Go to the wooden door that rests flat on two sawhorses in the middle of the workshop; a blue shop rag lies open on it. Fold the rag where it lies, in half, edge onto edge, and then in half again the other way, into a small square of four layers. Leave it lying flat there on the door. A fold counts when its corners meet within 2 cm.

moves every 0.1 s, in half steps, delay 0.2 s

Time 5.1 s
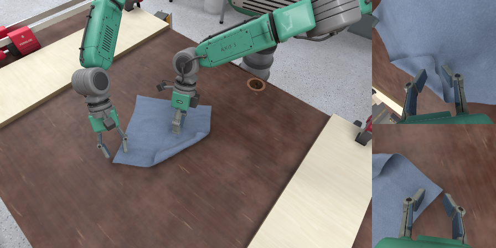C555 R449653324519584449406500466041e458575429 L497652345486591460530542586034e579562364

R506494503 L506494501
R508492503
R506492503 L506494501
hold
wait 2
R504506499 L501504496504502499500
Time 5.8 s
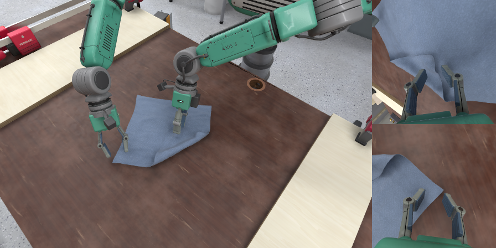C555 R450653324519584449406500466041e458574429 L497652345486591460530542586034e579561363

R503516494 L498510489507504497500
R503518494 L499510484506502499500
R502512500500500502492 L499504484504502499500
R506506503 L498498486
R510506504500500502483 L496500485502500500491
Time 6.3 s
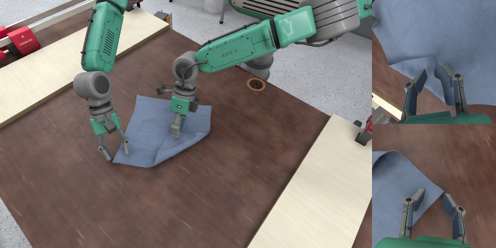C555 R450655323519584449406501466041e459577428 L496654343487592464531539587034e580564362

R511506506 L498498486
R507504505500500502482 L500498490500500500481
R507506505
R505506505500502502492 L501500504500500500485
R509506506500502502492 L503500509
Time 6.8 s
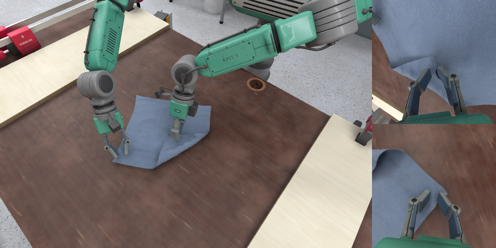C555 R452655324519584449406500466016e459576428 L496654340487593465532537587015e580567361

R509504508 L505500509
R509504508502500500495 L505498507
R509502506 L505496505
hold
hold
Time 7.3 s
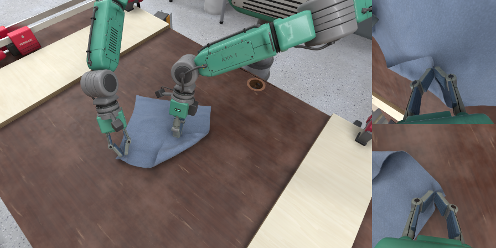C555 R454656324518584448406500467003e458574429 L496655341487593465532537587003e579566362

R509490508497494504500 L504488501500502500500
R512474514493486507500 L507480497502504500500
R515450523484476512500 L516466488504506499500
R517434531477468517500 L528454480507510497500
R516432541473462518500 L546438467507512497500e548468455
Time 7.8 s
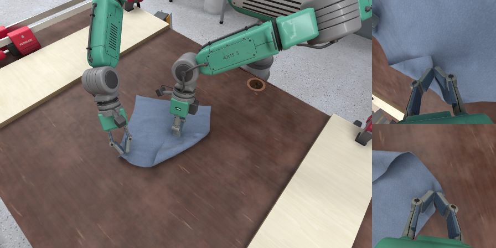C555 R455654326519583447407497463003e457572431 L496653341487593466533537587003e580565361

R513438547473460518500 L559432459507512497500
R510448550472460520500 L561438463509512497500
R510454552472460520500 L552450480509514495500
R509462558470458520500 L546460503507516497500
R508468560472458520500 L545470521504522503500
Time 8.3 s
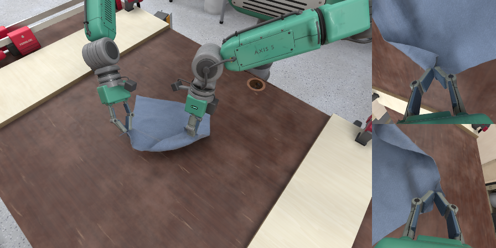C555 R458638337526572435429469437003e446564448 L509638332486595474544530585003e594554351

R510476560472460520500 L545480534498532512500e561470473
R513484559473462518500 L545486538493540521500e568472470
R511498558473462518500 L538498543490544525500e563480474
R509510558475462518500 L529510545490546525500e548492479
R507526560475462518500 L520526552490546525500e533508481
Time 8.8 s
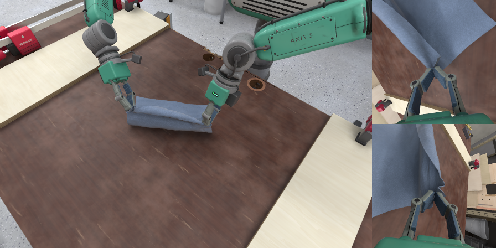C555 R460632353539560430462442429003e437573470 L519632339470593477562537569003e609544344

R507534560475462518500 L513532555490546525500e524522480
R505536559472462520500 L511536555490546525500e525546470
R504536553472462520500 L512538551490546525500
R502538549475462518500 L515542545490546527500
R501540545475462518500 L516544541490546527500
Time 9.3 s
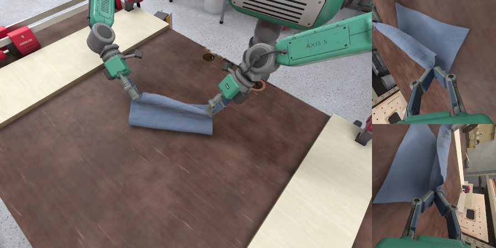C555 R462640368553551433497422438003e435587485 L523640353443581488574557535003e620546338

R500542540475464518500 L515546535490544525500
R500540535477468517500e508540503 L513544531490540523500e541596474
R502530525484476512500e510544502 L511536520493530517500e535582483
R499518516491484507500e510546500 L509524509496520512500e522556489
R499508508e508532499 L506510503
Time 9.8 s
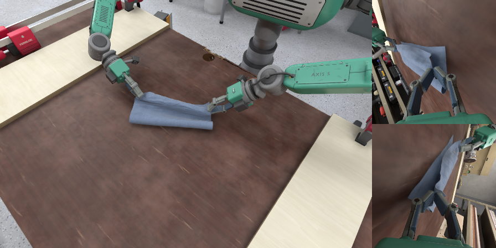C555 R462650378566547441527412461003e436597490 L525651363426567507567574502003e631568329

hold
hold
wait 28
R500496500500502500523 L503498496500498500523
R498494500 L503496496e500504500
R498492500 L503494496e504506499
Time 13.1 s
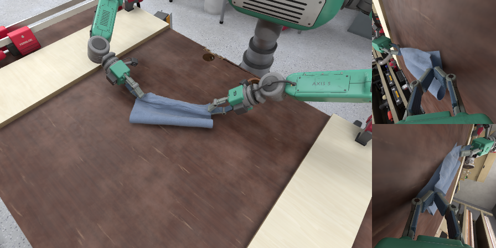C555 R462652380568546443530412465003e438603491 L526653364424564511564577497003e634576328

R500488502502500500500 L506490499498500498500e504498499
R494484511507500505500 L516486499499500492500e493466503
R484482522514500512500 L530482501499500484500
R476474533519500517500 L540476500498500473500
R474464534523500520500 L545466499499500469500
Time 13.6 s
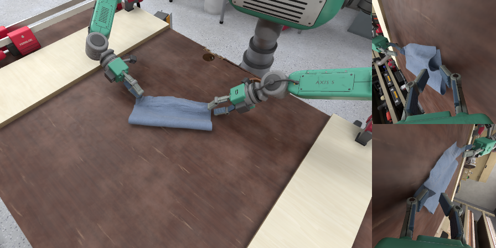C555 R460650381566550444533414462026e437601492 L528651364427567511567574497026e636574328

R479466527519500517500 L535468498498500473500
R489474516515500510500 L523474498499500482500
R497486508507500505500 L512486498
L507494497
hold
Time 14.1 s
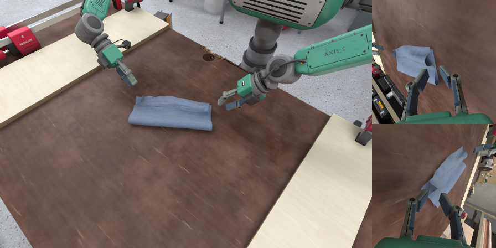C555 R454643387559566453543426449026e435592496 L536644363442580510581559496026e627544336

hold
hold
hold
R504494499504500503500 L497498504501492496500
R509494495507498507497 L493496505503484492505
R511492492510498514500 L485496506506474489500
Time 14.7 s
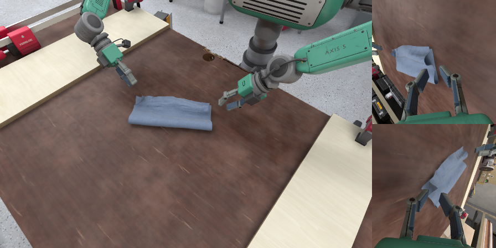C555 R454643388558566453544426449026e435591496 L536644363442581510581559496026e626542338

R516492488515496521500 L479496507508462485509
R519488485517496523500 L474498510511454482500
R519490485518496525500 L474498508513452482504
R519492485518498525500e500488449 L476498508513452482500
R521494483518498525496e502492450 L477496506511452482504
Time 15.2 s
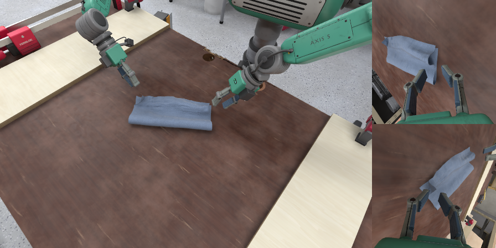C555 R457642385550578462554438443023e435588490 L531644364450587501585548522035e617538343

R521496481518496525500 L479496507511452480500
R521494481518496525500 L481496505513452480505
R524496478518496525500 L483498507513452482500
R528498476518498525500 L485498506511452482500
R528502476518498527500 L485498506511452480500
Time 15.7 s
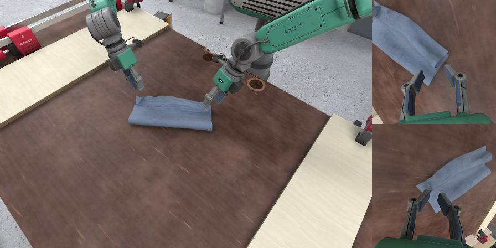C555 R462641380531592477567462437019e435584477 L525644366468594493573529562048e604537351

R526504478518496527500 L488500502513452480500e466532509
R524506480518496525500 L489500502513450482500e468534507
R519508483518498525500 L489500502511452482503e468532509
R514516490519498523500 L491510503511456482500e466536511
R509522495515496521500 L491520503511460484500e468542509
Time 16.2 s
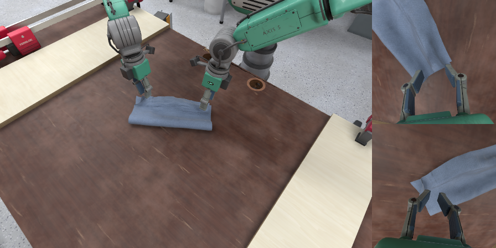C555 R468643374509599494575489435019e440579459 L520644366488599495541510591048e596542354

R506534499510498514500 L496534501506474491500e473544504
R504540501e509524483 L498542500
R502538502500500500500e503530496 L502540500
R499532504 L502532502
R499518504 L502518500
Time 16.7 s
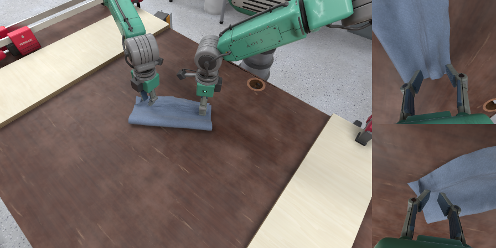C555 R470650372494600505576508435019e445580448 L518650367500600500515500599051e589551356

R501510504 L504510501
L502502500500500500497
hold
R502500500
L504502501500500500496
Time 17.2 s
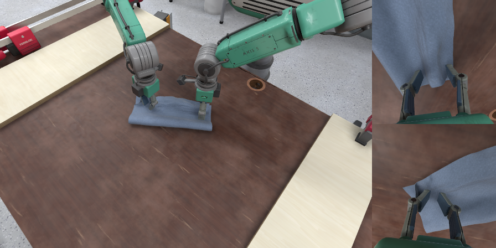C555 R469656373495600504576507436019e444583449 L518656367500600500515500599051e588554356

L504502501500500500508
hold
hold
R502502500
R502504502500500500507 L502502498500502500506
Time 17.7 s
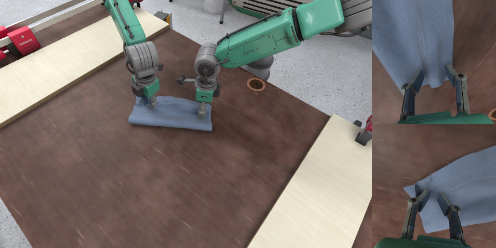C555 R469656373495600504576507436019e444583449 L518656367500600500515500599048e588554356

hold
R497502504500500500514 L503500496500500500505
R495502507 L503500494
R497502508500500500513 L503500494500500502505
R497500508 L501500492
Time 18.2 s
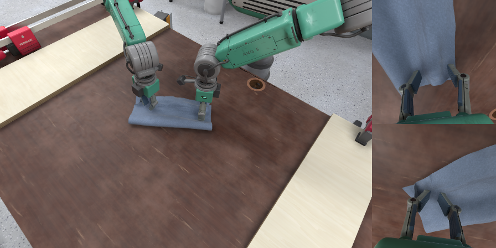C555 R469656373495600504576506436021e444583449 L518656367500600500515500599058e588555356

R497500508500500498507 L501500492500500500505
R494500509 L501500492
R495500507500500498506 L501500492498500500505
R495502507500500500500 L501500492
R495500507498500500505 L501500494500500500503
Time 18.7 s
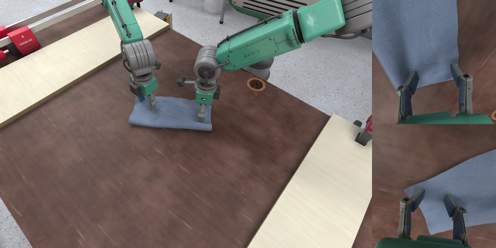C555 R467656375496600503576505435048e443583451 L518657365500600500515500599070e588555356

R495500507 L501500492
R495500505 L501498494
R497500506 L503500494
hold
R500502502502500500500
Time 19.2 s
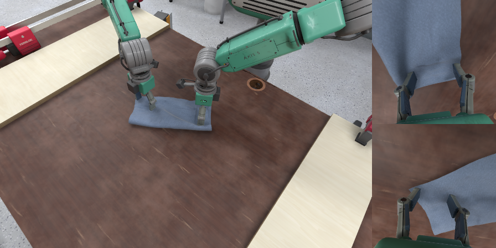C555 R466656376497600502576503435061e442583454 L517657363500600500515500599078e588556355

hold
hold
R500498502 L502500498500500500504
R500494502 L501500496500500500508
R502488502 L501502494
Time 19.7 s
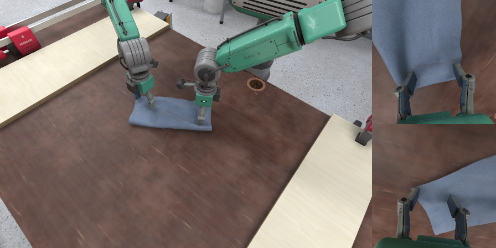C555 R465656376498600502576503435062e442583454 L517657363500600500515500599078e588556355

R504478501500500500500 L501502494498500500511
R504470501 L503502494
R504464501e500496500 L503500496500500502504
R506464499 L501500494
R510466500 L501500494
